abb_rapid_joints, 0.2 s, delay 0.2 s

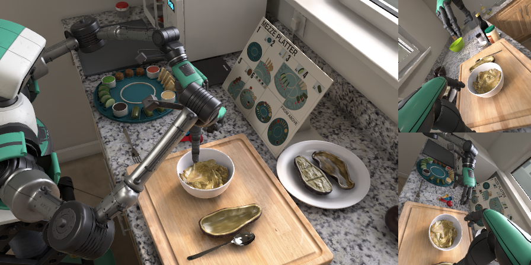R joints 130 68 -86 83 123 -95 -34, 472 -330 290, 0 0 -100, 50 87 0, 95, tips 17 -10 124, 23 104 125, 6 97 126, -10 41 66, -21 39 59. L joints 107 20 -79 78 108 -60 -18, 541 -99 187, 5 -18 -98, -25 95 -18, 96, tips 15 12 123, 24 -106 124, 6 -107 126, -10 -40 66, -21 -39 59. Torso joints 221. Base. Camera 198 -999 973, 28 68 -67, 93 -38 0
T_ROB_R: MoveAbsJ [130.1,68.1,-85.7,82.6,122.5,-95.2,-34.0], vmax, fine, tool0;
T_ROB_R: g_MoveTo 95.2;
T_ROB_R: Set_thumb [16.8,-9.5,123.5];
T_ROB_R: Set_index [22.5,104.3,124.6];
T_ROB_R: Set_middle [5.7,97.0,126.0];
T_ROB_R: Set_ring [-9.7,40.6,65.7];
T_ROB_R: Set_little [-21.4,38.9,59.3];
T_ROB_L: MoveAbsJ [106.9,20.3,-78.6,78.3,108.3,-59.6,-17.7], vmax, fine, tool0;
T_ROB_L: g_MoveTo 96.0;
T_ROB_L: Set_thumb [15.0,12.3,122.9];
T_ROB_L: Set_index [23.7,-106.0,124.2];
T_ROB_L: Set_middle [6.3,-106.8,125.8];
T_ROB_L: Set_ring [-9.9,-40.1,65.8];
T_ROB_L: Set_little [-21.1,-39.5,59.3];
Set_torso [221.0];
Set_base [0.0,0.0,0.0];

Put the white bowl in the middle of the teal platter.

T_ROB_R: MoveAbsJ [128.2,68.5,-85.5,81.8,124.3,-94.4,-37.5], vmax, fine, tool0;
T_ROB_R: g_MoveTo 89.4;
T_ROB_R: Set_thumb [15.0,-2.5,124.3];
T_ROB_R: Set_index [23.8,97.9,125.6];
T_ROB_R: Set_middle [6.2,95.4,125.3];
T_ROB_R: Set_ring [-9.7,40.6,65.0];
T_ROB_R: Set_little [-21.2,38.9,58.8];
T_ROB_L: MoveAbsJ [106.3,19.0,-78.1,77.3,108.8,-59.6,-19.2], vmax, fine, tool0;
T_ROB_L: g_MoveTo 92.3;
T_ROB_L: Set_thumb [15.0,2.3,123.9];
T_ROB_L: Set_index [23.7,-98.0,125.2];
T_ROB_L: Set_middle [6.3,-100.8,124.8];
T_ROB_L: Set_ring [-10.0,-40.2,65.9];
T_ROB_L: Set_little [-21.7,-39.6,59.3];
Set_base [0.1,-0.2,0.0];
